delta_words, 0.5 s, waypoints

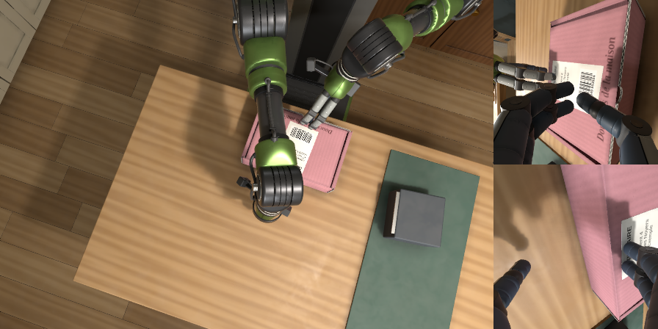R 77 866 111, 23 90 37, 44 -44 79, 105, tips 0 -61 146, 12 61 147, -12 60 147. L 146 801 263, -46 71 -54, 26 69 68, 2, tips 0 10 144, 12 -11 146, -12 -9 145. Base. Camera 933, 0 98 19, 100 0 0

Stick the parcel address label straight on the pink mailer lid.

R left 2 down 7 near 2 tipnear 1 tipleft 1 close 15t500500500i500479502m500482502 L left 20 down 17 near 52 tipaway 0 open 4t500503502i500500501m500497501 B500500500
